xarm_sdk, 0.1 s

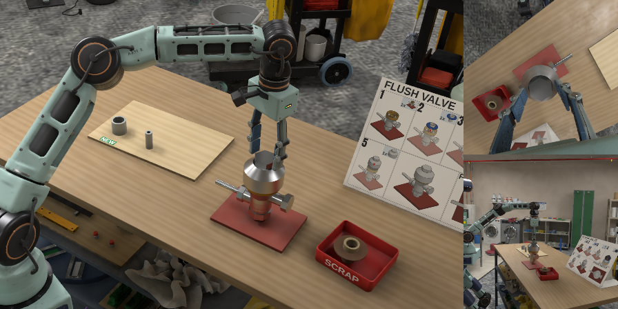R 594 -126 213, 0 0 -100, 0 100 0, 64. Base. Camera -177 -844 1038, 53 57 -62, 76 -65 5
arm.set_servo_cartesian([593.9, -125.9, 212.8, -180.0, 0.0, 179.9])
arm.set_gripper_position(395)
base.move(0.0, 0.0, 0.0)

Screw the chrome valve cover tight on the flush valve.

arm.set_servo_cartesian([593.8, -126.0, 212.7, -180.0, 0.0, 204.9])
base.move(-0.1, 0.0, 0.0)
